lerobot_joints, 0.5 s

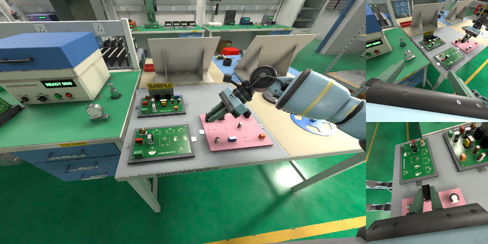R joints 115 45 -80 88 -59 67 -58, 572 -135 89, -5 70 -71, 100 6 0, 18. L joints 44 60 49 127 -78 97 -9, 392 409 286, 71 -48 -52, -62 -77 -13, 110. Torso joints 318. Base. Head -3 45. Camera 223 -5 421, 70 -4 -71, -6 -100 0
{"right_j1.pos": 114.7, "right_j2.pos": 44.7, "right_j3.pos": -80.2, "right_j4.pos": 87.6, "right_j5.pos": -59.1, "right_j6.pos": 67.0, "right_j7.pos": -58.1, "right_grip.pos": 16, "left_j1.pos": 44.2, "left_j2.pos": 60.2, "left_j3.pos": 49.3, "left_j4.pos": 127.3, "left_j5.pos": -77.7, "left_j6.pos": 96.7, "left_j7.pos": -9.3, "left_grip.pos": 100, "t1.pos": 318.0, "forward.pos": 0.0, "left.pos": 0.0, "turn_left.pos": 0.0, "pan.pos": -3.2, "tilt.pos": 45.3}

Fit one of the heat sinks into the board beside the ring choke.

{"right_j1.pos": 118.8, "right_j2.pos": 29.4, "right_j3.pos": -83.4, "right_j4.pos": 85.7, "right_j5.pos": -63.8, "right_j6.pos": 59.8, "right_j7.pos": -45.0, "right_grip.pos": 0, "left_j1.pos": 44.2, "left_j2.pos": 60.2, "left_j3.pos": 49.3, "left_j4.pos": 127.3, "left_j5.pos": -77.7, "left_j6.pos": 96.7, "left_j7.pos": -9.3, "left_grip.pos": 100, "t1.pos": 318.0, "forward.pos": 0.1, "left.pos": -0.1, "turn_left.pos": 0.0, "pan.pos": -3.1, "tilt.pos": 45.3}
